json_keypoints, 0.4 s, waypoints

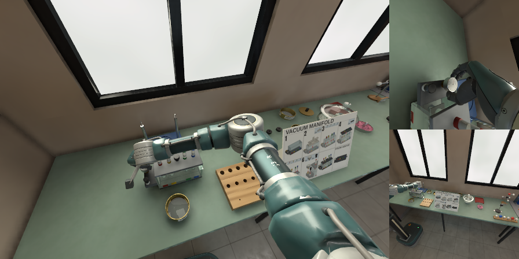R 512 133 107, 18 -21 -96, 55 83 -8, 37, tips 15 22 124, 24 75 125, 6 73 125, -10 40 65, -21 39 59. Base. Head -12 46. Camera 133 -19 702, 68 -14 -72, -21 -98 0
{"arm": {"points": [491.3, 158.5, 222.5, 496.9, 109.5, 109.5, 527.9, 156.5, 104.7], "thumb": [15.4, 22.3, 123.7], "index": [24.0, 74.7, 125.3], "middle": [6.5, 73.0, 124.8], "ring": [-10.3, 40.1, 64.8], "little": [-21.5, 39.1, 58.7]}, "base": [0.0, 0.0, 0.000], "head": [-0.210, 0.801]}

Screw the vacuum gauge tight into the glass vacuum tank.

{"arm": {"points": [520.4, 168.1, 221.7, 493.4, 133.1, 108.3, 532.9, 137.0, 104.7], "thumb": [15.9, 35.9, 121.7], "index": [22.7, 66.2, 124.1], "middle": [6.5, 66.4, 123.6], "ring": [-10.2, 40.0, 60.6], "little": [-20.1, 39.2, 54.5]}}
